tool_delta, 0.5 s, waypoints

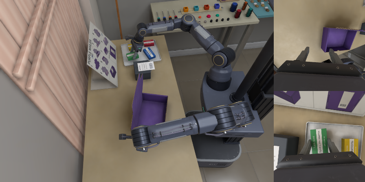R -87 1075 1084, -34 94 -11, -32 -1 95, 53. L -10 927 359, 6 94 33, 16 -34 93, 70. Base. Camera 1928, -4 82 57, 100 5 0

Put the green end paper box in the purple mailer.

R522341398486495519495 L499499500500500500500 B500500500
